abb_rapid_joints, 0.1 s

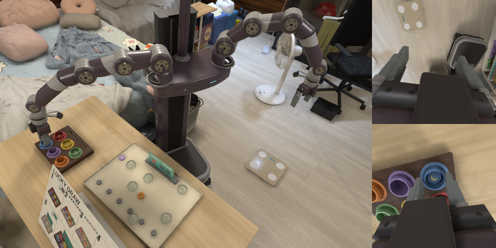R joints 101 89 -2 40 7 45 -32, -40 -775 61, 5 -17 -98, -96 -28 0, 43. L joints 43 41 19 79 0 40 -43, 397 502 193, 0 0 -100, 0 -100 0, 94. Torso joints 811. Base. Camera 933 -576 1023, -58 37 -73, 48 87 7
T_ROB_R: MoveAbsJ [101.4,88.9,-2.5,39.9,6.7,44.6,-31.8], vmax, fine, tool0;
T_ROB_R: g_MoveTo 43.4;
T_ROB_L: MoveAbsJ [43.0,41.5,19.0,79.4,0.0,40.1,-43.0], vmax, fine, tool0;
T_ROB_L: g_MoveTo 94.0;
Set_torso [811.4];
Set_base [0.0,0.0,0.0];

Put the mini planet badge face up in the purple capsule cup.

T_ROB_R: MoveAbsJ [101.0,86.3,-1.6,42.6,6.1,44.7,-31.5], vmax, fine, tool0;
T_ROB_L: MoveAbsJ [43.0,41.5,19.0,79.4,0.0,40.2,-43.0], vmax, fine, tool0;
